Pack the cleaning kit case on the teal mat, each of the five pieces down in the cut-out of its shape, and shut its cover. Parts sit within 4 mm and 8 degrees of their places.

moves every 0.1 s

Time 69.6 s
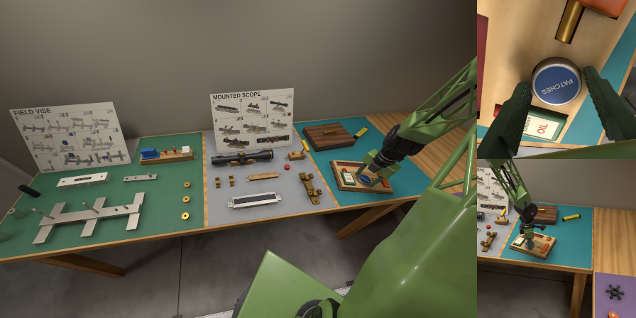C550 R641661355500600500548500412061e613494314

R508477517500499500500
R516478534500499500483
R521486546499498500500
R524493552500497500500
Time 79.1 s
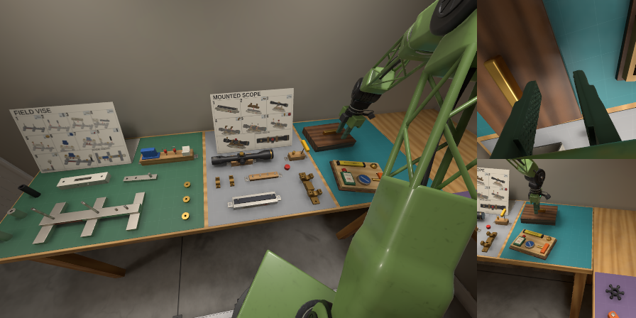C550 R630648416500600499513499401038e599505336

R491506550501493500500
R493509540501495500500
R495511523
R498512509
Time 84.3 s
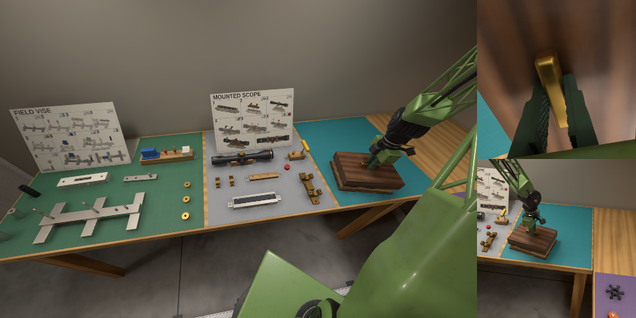C550 R643651363500600500490500400018e608490311

R500504500
R500505500
R500505500
R500505500
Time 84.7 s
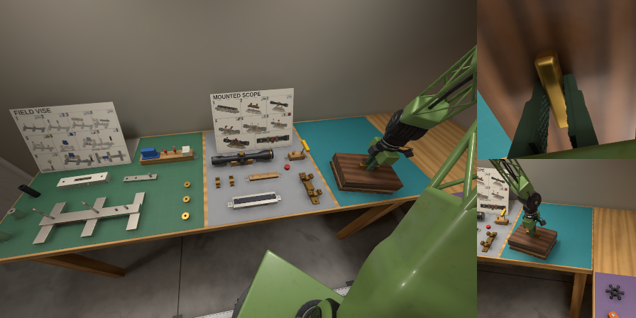C550 R643653364500600500490500400018e609492312

R500505500
R500505500
R500504500
R500504499
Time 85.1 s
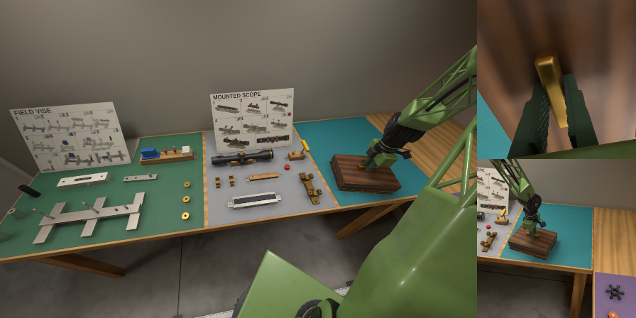C550 R643656364500600500490500400018e610493314

R499504499
R499505500
R500505500
R501504500
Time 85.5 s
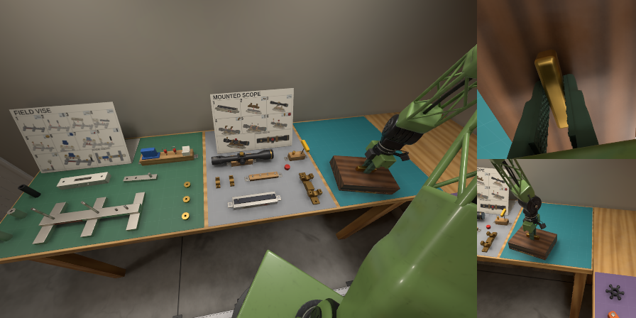C550 R643658363500600500490500400018e611494315

R500502500
R500501500500500500500
R500499500
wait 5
R500499500500500500514
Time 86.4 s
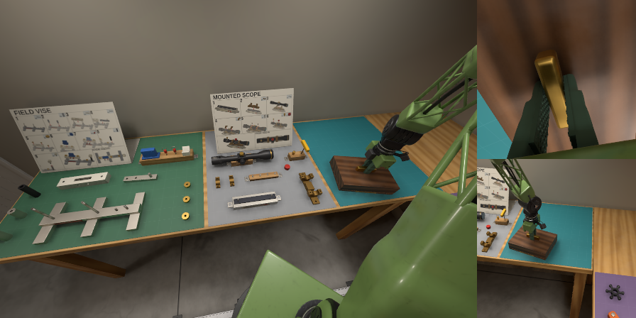C550 R643658363500600500490500400018e611495315

hold
hold
hold
hold
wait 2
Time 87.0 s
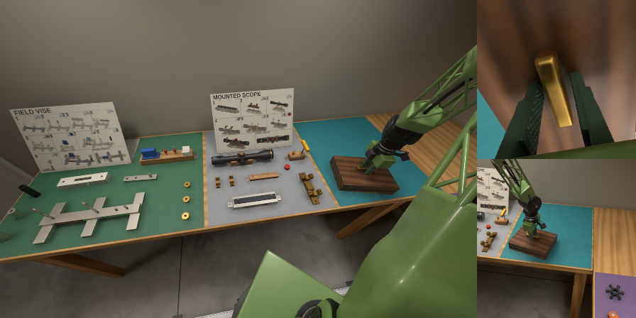C550 R643658363500600500490500400032e611494315

R500491500
R500481500
R499465499
R499453500
